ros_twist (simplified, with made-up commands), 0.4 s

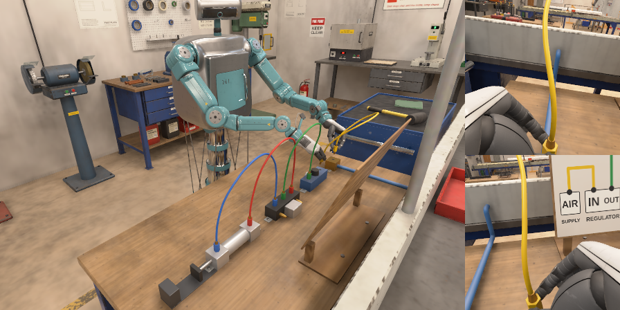R 625 14 110, 24 63 -74, 90 -43 -7, 3, tips 14 35 124, 16 61 125, 6 45 63. L 624 152 112, 28 -66 -70, -89 -45 7, 3, tips 13 -35 124, 15 -61 125, 6 -45 63. Base. Camera 1092 -1031 653, -62 65 -44, 73 68 -2

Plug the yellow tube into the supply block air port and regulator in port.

right_twist: {linear: {x: 0.005, y: 0.011, z: -0.054}, angular: {x: 0.00, y: 0.00, z: 0.00}}
right_gripper: {position: 0.000}
right_thumb: {thumb_x: 0.000, thumb_y: -0.004, thumb_z: 0.002}
right_index: {index_x: 0.000, index_y: 0.000, index_z: 0.000}
right_middle: {middle_x: 0.000, middle_y: 0.000, middle_z: 0.000}
left_twist: {linear: {x: -0.001, y: 0.004, z: -0.048}, angular: {x: 0.00, y: 0.00, z: 0.00}}
left_gripper: {position: 0.000}
left_thumb: {thumb_x: -0.001, thumb_y: 0.005, thumb_z: 0.001}
left_index: {index_x: 0.000, index_y: 0.000, index_z: 0.000}
left_middle: {middle_x: 0.000, middle_y: 0.000, middle_z: 0.000}
cmd_vel: {linear: {x: 0.000, y: 0.000}, angular: {z: 0.000}}
